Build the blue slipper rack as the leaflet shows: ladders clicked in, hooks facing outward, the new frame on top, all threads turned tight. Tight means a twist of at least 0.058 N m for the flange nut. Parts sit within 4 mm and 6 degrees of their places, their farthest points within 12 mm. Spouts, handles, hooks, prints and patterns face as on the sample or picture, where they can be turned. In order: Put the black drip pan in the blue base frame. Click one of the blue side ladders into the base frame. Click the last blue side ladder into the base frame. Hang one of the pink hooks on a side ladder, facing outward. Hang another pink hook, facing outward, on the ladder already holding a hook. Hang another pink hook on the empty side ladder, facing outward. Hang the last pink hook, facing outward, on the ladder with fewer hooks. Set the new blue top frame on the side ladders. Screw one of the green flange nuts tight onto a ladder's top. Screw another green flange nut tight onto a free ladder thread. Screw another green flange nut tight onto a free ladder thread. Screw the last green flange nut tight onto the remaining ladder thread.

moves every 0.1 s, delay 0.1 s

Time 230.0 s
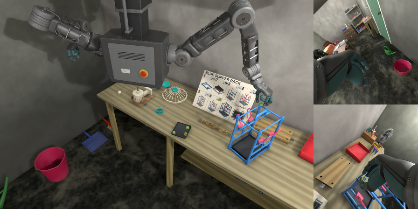C539 R647692490500600500579500439026t515527624i524568625m506567625r490541565e588565489 L351653578500600500558501582027t515474624i524432626m506433625r490460566e349570519

hold
hold
R500499500500489500500t500503500i500498500m500498500
R500499500500476500500t500508498i499496499m500496498r500500498
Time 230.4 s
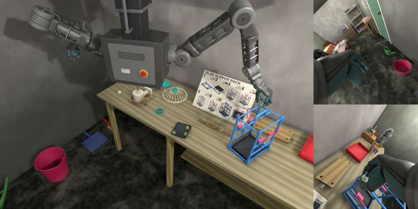C539 R647692490500600500583500444025t516527624i524567625m506567625r490540566e587565488 L351653579500600500558500582027t515474624i524432626m506433625r490460566e349570519

R500499500501465500500t499500500i500499500m500499500r500500501
R500499500501459500500m500501500r500500501
R500499500500454500500m500502501r500500501
R500499501500449500500
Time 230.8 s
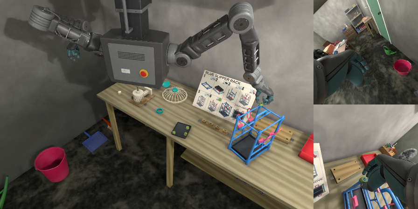C539 R648691490500600500600500500023t515528624i524566625m506566625r490540566e581567469 L351653578500600500558500582027t515474624i524432626m506433625r490460566e349570519

R500499501500447500500
R500500499500446500500
R500500499500446500500
R500499500500447500500
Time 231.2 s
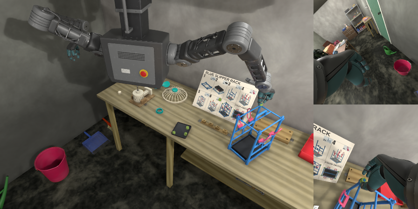C539 R648691490500600500569500572024t515527624i524566625m506566625r490540566e572582445 L351653578500600500558500582027t515474624i524432626m506433625r490460566e349570519

R501499501500447501500
R501498501500446501500
R500498501500446501500e526531507
R500498501500447501500
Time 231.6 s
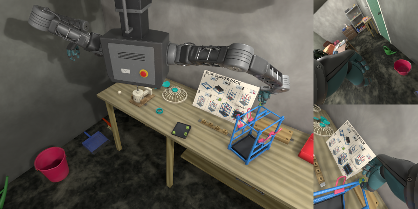C539 R648691490500600500496500600024t515527624i524566625m506566625r490540566e579598443 L351653578500600500558500582027t515474624i524432626m506433625r490460566e349570519

R500498502500447501500
R500498502500447501500e532518526
R500499502499446501500
R500499502499446500500
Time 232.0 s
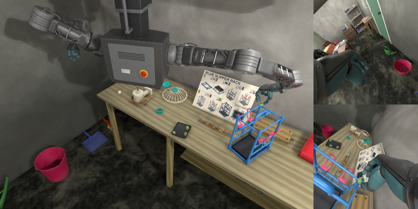C539 R648690490500600500425500567024t515527624i524566625m506566625r490540566e592606454 L351654578500600499558501582027t515474624i524432626m506433625r490460566e349571519

R500500502500447500500
R499500501499447501500e516508520
R499500501499446501500
R499500502499446500500
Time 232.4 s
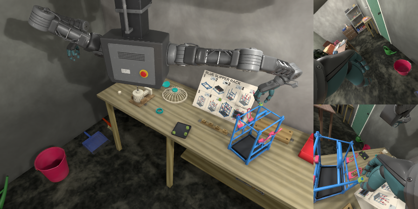C539 R648690490500600501400500493024t515527624i524566625m506566625r490540566e599609463 L351653579500600500558501582027t515474624i524432626m506433625r490460566e349571519

R499501501499446500500
R500501501500447501500e498497498
R500500501500454501500
R500500501500464500500
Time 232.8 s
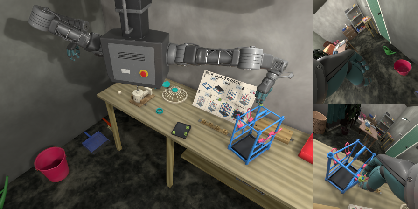C539 R648690491500600500433500426024t515527624i524566625m506566625r490540566e598607463 L351653578500600500558501582027t515474624i524432626m506433625r490460566e349570519

R500496500500477500500
R499491500500490500500
R493490502500496500500
R482492506500496500500
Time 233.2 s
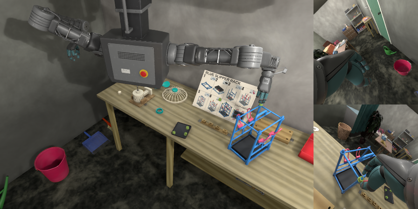C539 R646687491500600500452500412024t515527624i524566625m506566625r490540566e596604461 L351654578500600500558501582027t515474624i524432626m506433625r490460566e349571519

R470501510500493500500
R462513512500490500500
R458523513500488500500e494498493
R458527513500486500500
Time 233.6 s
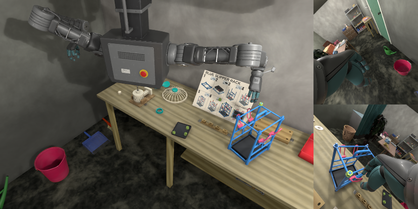C539 R631692495501600500465500406024t515527624i524566625m506566625r490540566e593601457 L351654578500600500558501582027t515474624i524432626m506433625r490460566e349571519

R459528513500485501500
R460529512500484501500
R461530511501484500500
R462530510501484500500
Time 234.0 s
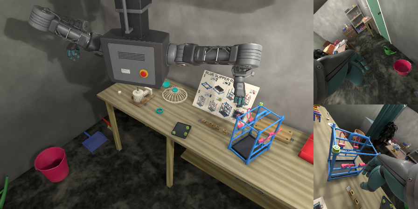C539 R613704499501600500488500401024t515527624i524566625m506566625r490540566e595601459 L351653578500600500558501582027t515474624i524432626m506433625r490460566e349571519

R463530509500483501500e511511511
R463529510500483501500e513516514
R462529509500483500500
R461529508500483500500
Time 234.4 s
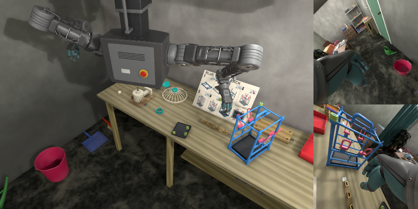C539 R597717503500600500514500401024t515527624i524566625m506566625r490540566e600607466 L351653578500600500558501582027t515474624i524432626m506433625r490460566e349571519

R461527508500483500500
R461526509500484500500
R459525508500484500500
R457524508500484500500
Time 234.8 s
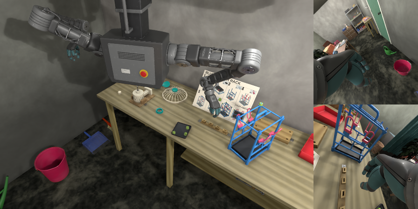C539 R580729506501600500538500408024t515527624i524566625m506566625r490540566e606621478 L351653578500600500558501582027t515474624i524432626m506433625r490460566e349571519

R455522507500484501500
R454521507500484501500
R453521507500485500500
R453521507500486500500e490554539
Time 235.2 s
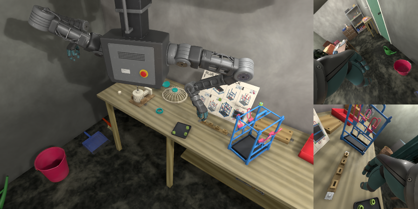C539 R560739508500600500559500419024t515527624i524566625m506566625r490540566e606642492 L351654578500600500558501582027t515474624i524432626m506433625r490460566e349571519

R458522507500488500500
R466523506501490500500
R477521502500493500500
R490517501
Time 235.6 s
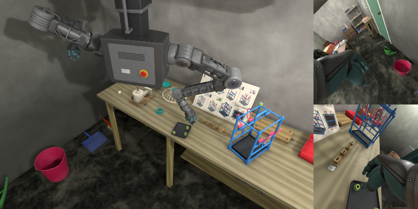C539 R544748509500600500571500429024t515527624i524566625m506566625r490540566e599660505 L351653578500600500558501582027t515474624i524432626m506433625r490460566e349571519

R498511500500499500500
R500505500
R500502500
hold
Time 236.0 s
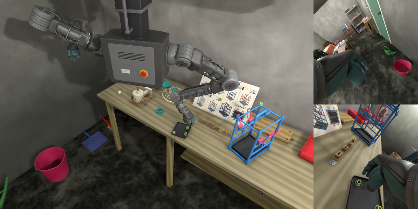C539 R544751510500600500571500430024t515527624i524566625m506566625r490540566e598662506 L351653578500600500558501582027t515474624i524432626m506433625r490460566e349571519

R501501500
hold
hold
hold
R500503501
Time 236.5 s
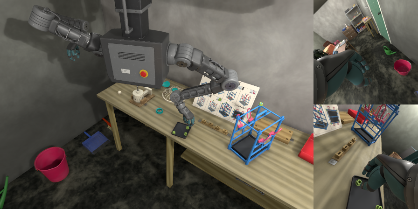C539 R544752510500600500571500430024t515527624i524566625m506566625r490540566e598662505 L351653578500600500558501582027t515474624i524432626m506433625r490460566e349571519

R500507502
R499511502
R499511502
R500509502
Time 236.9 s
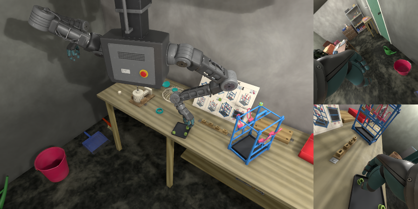C539 R544756510500600500571500430024t515527624i524566625m506566625r490540566e597664507 L351653578500600500558501582027t515474624i524432626m506433625r490460566e349571519

R500507501
R499505501
R498504501
R497503502
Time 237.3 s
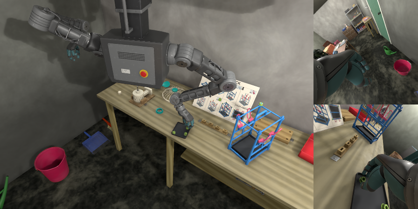C539 R543758511500600500571500430024t515527624i524566625m506566625r490540566e596666507 L351653578500600500558501582027t515474624i524432626m506433625r490460566e349571519

R497503503
R498503503
R498504502
R498504501
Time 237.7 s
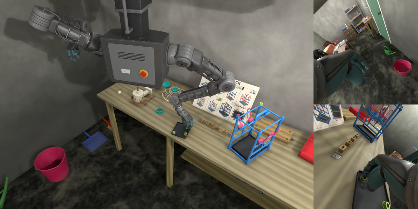C539 R542760512500600500571500430024t515527624i524566625m506566625r490540566e595667508 L351653578500600500558501582027t515474624i524432626m506433625r490460566e349571519

R498503501
hold
hold
hold
Rt500505500i500495500m500495500
